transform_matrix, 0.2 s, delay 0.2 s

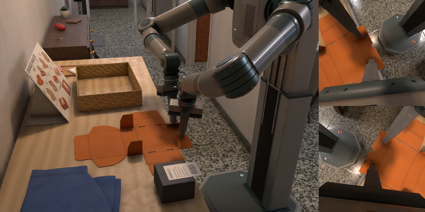R 420 -8 40, 1 25 -97, 95 30 8, 0. L 424 118 41, -1 -25 -97, -93 36 -8, 0. Base. Camera 846 1262 788, -24 -86 -45, -96 27 0
right matrix: -0.311 0.950 0.006 0.420 0.921 0.300 0.248 -0.008 0.234 0.083 -0.969 0.040; gripper: 0.000
left matrix: -0.374 -0.927 -0.012 0.424 -0.897 0.365 -0.248 0.118 0.235 -0.082 -0.969 0.041; gripper: 0.000
base: 0.000 0.000 0.000

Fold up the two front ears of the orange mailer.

right matrix: -0.311 0.950 0.007 0.419 0.920 0.299 0.255 -0.001 0.240 0.085 -0.967 0.022
left matrix: -0.374 -0.927 -0.006 0.423 -0.896 0.363 -0.256 0.111 0.239 -0.090 -0.967 0.022
